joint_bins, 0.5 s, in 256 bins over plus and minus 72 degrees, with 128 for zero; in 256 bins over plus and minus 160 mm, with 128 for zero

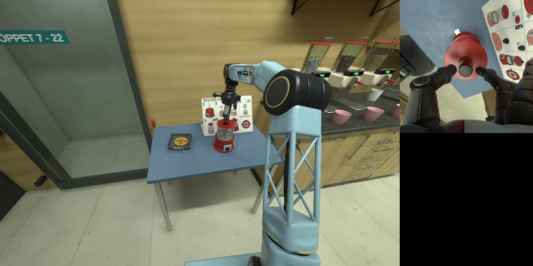R joints 19 35 25 68 -14 80 31, 826 -60 245, 0 0 -100, 89 -45 0, 43, tips 0 -34 175, 30 125 157, 0 32 178, -30 125 157. Torso joints 312. Base. Head -6 35. Camera 28 194 700, 81 -8 -58, -10 -100 0

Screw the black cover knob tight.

137 132 145 128 117 130 48 72 128 128 128 128 128 128 128 128 128 128 128 128 130 128 128 128 128 128
